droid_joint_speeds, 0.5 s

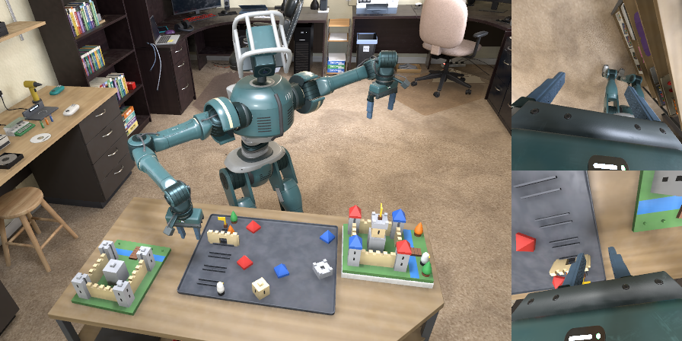R joints 58 92 -62 96 -82 93 46, 333 -513 107, -13 11 -98, -66 -75 0, 42. L joints 121 71 -88 110 -69 115 -135, 358 342 315, 0 1 -100, 0 -100 -1, 110. Torso joints 413. Base. Camera 1262 -794 1006, -71 42 -57, 54 84 -5

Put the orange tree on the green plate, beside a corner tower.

[-0.06, -0.25, 0.03, 0.46, 0.06, 0.03, 0.57, 0.62, 0.00, 0.00, 0.00, 0.00, 0.00, 0.00, 0.00, 0.00, 0.000, 0.000, 0.000, 0.000]
